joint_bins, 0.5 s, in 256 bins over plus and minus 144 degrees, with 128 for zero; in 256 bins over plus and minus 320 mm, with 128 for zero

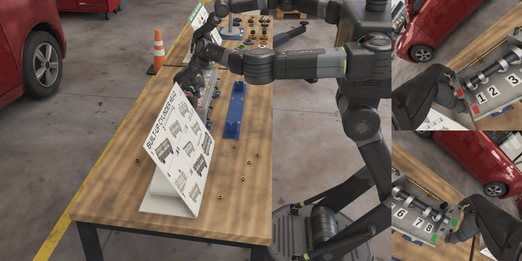R joints 92 49 -102 61 89 -49 13, 628 -408 211, -8 0 -100, 100 2 -8, 60, tips 15 -3 125, 15 99 125, 6 45 62, -10 43 56, -22 41 51. L joints 84 5 -95 57 60 -63 61, 625 -14 171, -8 0 -100, -100 1 8, 61, tips 16 5 125, 16 -97 126, 7 -45 63, -10 -43 56, -22 -42 51. Torso joints 376. Base. Camera 329 1268 860, 17 -82 -55, -98 -19 -1

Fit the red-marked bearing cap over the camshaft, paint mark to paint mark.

126 127 128 127 128 130 127 120 128 128 128 128 128 128 128 128 128 128 128 128 128 128 128 128 128 128 128 128 128 128 125 128 128 128 128 128 128 128 128 128 128 128 128 128 128 128 128 128 128 128
